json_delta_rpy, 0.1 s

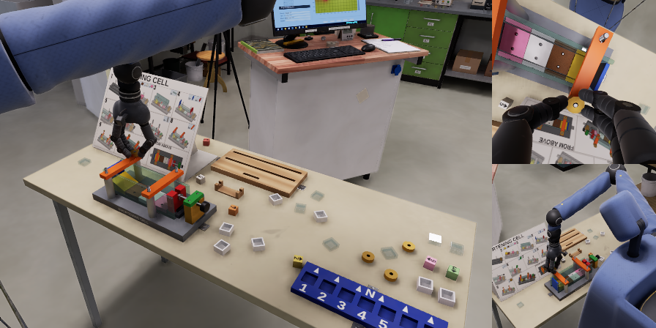R 627 -80 132, -1 7 -100, -28 96 7, 18, tips 0 -21 175, 15 17 177, -15 22 178. Base. Camera -103 -864 727, 75 40 -53, 48 -88 2

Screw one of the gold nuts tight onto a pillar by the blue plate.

{"arm": {"position": {"x": -0.3, "y": 0.3, "z": 0.4}, "rotation": {"roll": 0.0, "pitch": 0.1, "yaw": -2.2}, "grip": 0.02}}
